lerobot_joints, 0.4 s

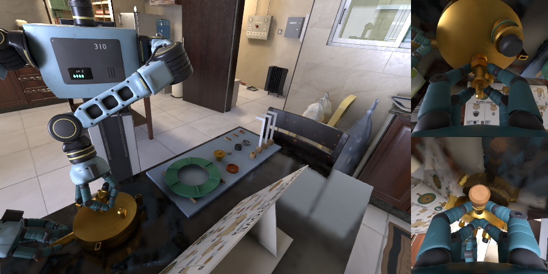R joints 46 42 -66 70 -63 62 -27, 495 -131 818, -5 78 -63, -88 -33 -34, 14, tips 18 -16 130, 19 15 130, -19 5 131, -19 -5 131. L joints 93 2 -116 88 -108 74 -152, 477 -14 875, 34 17 -93, -44 90 0, 20, tips 20 18 130, 19 -18 131, -19 -3 129, -19 7 129. Torso joints 720. Base. Camera 892 77 1302, -78 37 -51, 40 92 5
{"right_j1.pos": 45.5, "right_j2.pos": 42.4, "right_j3.pos": -65.8, "right_j4.pos": 70.4, "right_j5.pos": -62.8, "right_j6.pos": 62.3, "right_j7.pos": -27.1, "right_grip.pos": 13, "right_thumb_x.pos": 18.0, "right_thumb_y.pos": -16.0, "right_thumb_z.pos": 130.1, "right_index_x.pos": 18.6, "right_index_y.pos": 14.6, "right_index_z.pos": 130.1, "right_middle_x.pos": -18.6, "right_middle_y.pos": 5.1, "right_middle_z.pos": 130.7, "right_ring_x.pos": -18.6, "right_ring_y.pos": -5.2, "right_ring_z.pos": 130.8, "left_j1.pos": 92.5, "left_j2.pos": 2.3, "left_j3.pos": -115.5, "left_j4.pos": 88.2, "left_j5.pos": -108.0, "left_j6.pos": 74.0, "left_j7.pos": -151.8, "left_grip.pos": 18, "left_thumb_x.pos": 19.9, "left_thumb_y.pos": 18.0, "left_thumb_z.pos": 130.4, "left_index_x.pos": 18.6, "left_index_y.pos": -18.3, "left_index_z.pos": 130.7, "left_middle_x.pos": -18.6, "left_middle_y.pos": -3.4, "left_middle_z.pos": 129.1, "left_ring_x.pos": -18.6, "left_ring_y.pos": 6.9, "left_ring_z.pos": 129.1, "t1.pos": 720.4, "forward.pos": 0.0, "left.pos": 0.0, "turn_left.pos": 0.0}

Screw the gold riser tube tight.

{"right_j1.pos": 45.5, "right_j2.pos": 42.4, "right_j3.pos": -65.8, "right_j4.pos": 70.4, "right_j5.pos": -62.8, "right_j6.pos": 62.4, "right_j7.pos": -27.1, "right_grip.pos": 0, "right_thumb_x.pos": 19.0, "right_thumb_y.pos": -4.0, "right_thumb_z.pos": 125.1, "right_index_x.pos": 17.6, "right_index_y.pos": -6.5, "right_index_z.pos": 119.1, "right_middle_x.pos": -18.6, "right_middle_y.pos": -16.6, "right_middle_z.pos": 118.5, "right_ring_x.pos": -18.6, "right_ring_y.pos": 16.6, "right_ring_z.pos": 118.6, "left_j1.pos": 92.8, "left_j2.pos": 3.1, "left_j3.pos": -115.6, "left_j4.pos": 89.4, "left_j5.pos": -108.7, "left_j6.pos": 72.6, "left_j7.pos": -153.3, "left_grip.pos": 5, "left_thumb_x.pos": 19.0, "left_thumb_y.pos": 10.0, "left_thumb_z.pos": 128.4, "left_index_x.pos": 19.6, "left_index_y.pos": -5.3, "left_index_z.pos": 125.7, "left_middle_x.pos": -18.6, "left_middle_y.pos": 7.6, "left_middle_z.pos": 124.0, "left_ring_x.pos": -18.6, "left_ring_y.pos": -4.1, "left_ring_z.pos": 124.0, "t1.pos": 720.4, "forward.pos": -0.1, "left.pos": -0.1, "turn_left.pos": 0.0}
